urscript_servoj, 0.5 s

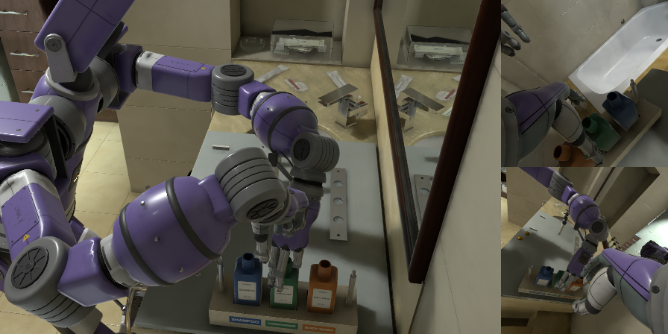R joints 116 59 -59 82 111 -92 -41, 520 -275 345, 0 0 -100, 34 94 0, 50, tips 15 14 124, 23 79 125, 7 79 126, -10 40 66. L joints 114 -3 -87 51 114 -68 -55, 534 -162 179, 0 2 -100, 23 97 2, 96, tips 15 12 123, 24 -104 125, 6 -106 125, -10 -40 66. Torso joints 412. Base. Camera 570 -843 921, -12 79 -60, 99 15 0
servoj([2.0217, 1.0255, -1.0319, 1.4386, 1.9407, -1.6046, -0.7130]) # right
rq_move(123) # right
set_thumb([0.015, 0.014, 0.124]) # right
set_index([0.023, 0.079, 0.125]) # right
set_middle([0.007, 0.079, 0.126]) # right
set_ring([-0.010, 0.040, 0.066]) # right
servoj([1.9921, -0.0486, -1.5203, 0.8934, 1.9949, -1.1819, -0.9637]) # left
rq_move(0) # left
set_thumb([0.015, 0.012, 0.123]) # left
set_index([0.024, -0.104, 0.125]) # left
set_middle([0.006, -0.106, 0.125]) # left
set_ring([-0.010, -0.040, 0.066]) # left
set_torso([0.412])
set_base([0.000, 0.000, 0.0000])

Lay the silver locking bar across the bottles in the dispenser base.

rq_move(122) # right
set_ring([-0.010, 0.041, 0.065]) # right
servoj([2.0249, -0.0475, -1.5195, 0.8954, 2.0168, -1.1996, -0.9517]) # left
set_index([0.024, -0.105, 0.125]) # left
set_ring([-0.010, -0.040, 0.065]) # left
